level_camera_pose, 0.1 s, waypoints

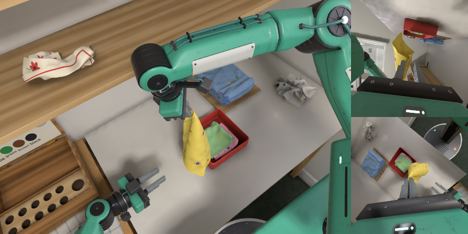R -3 520 385, 31 94 17, -8 20 -98, 2. L -104 751 302, 77 17 62, -63 0 78, 25. Base. Camera 938, -5 81 58, 100 7 0
R499630346531594517492520402002 L474688326577517562437500578025 B500500500

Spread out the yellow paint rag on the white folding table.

R499630346531594517492520402000 L486691333572510569431500572022
